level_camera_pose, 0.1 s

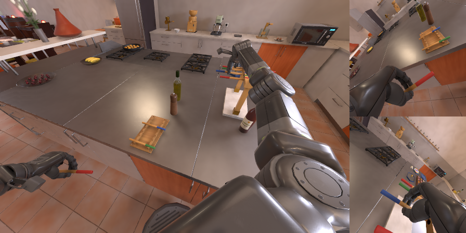R 368 345 774, 8 98 18, 36 -19 91, 7, tips 15 35 124, 24 57 125, 7 58 125, -11 43 56, -22 42 51. L -404 466 168, 0 100 0, -4 0 -100, 7, tips 15 -36 124, 24 -58 125, 6 -58 125, -10 -43 55, -22 -42 51. Base. Head -28 45. Camera 606, 0 71 71, 100 0 0
R592586444508598518536481591007t500500500i500500500m500500500r500500500l500500500 L399616292500600500496500400007t500500500i500500500m500500500r500500500l500500500 B500500500 E500500

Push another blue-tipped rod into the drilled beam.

R592586444508598518537481591000t501513496i499493498m499495498l501500500 L399616292500600500496500400000t501487495i500506498m499506497r500501501
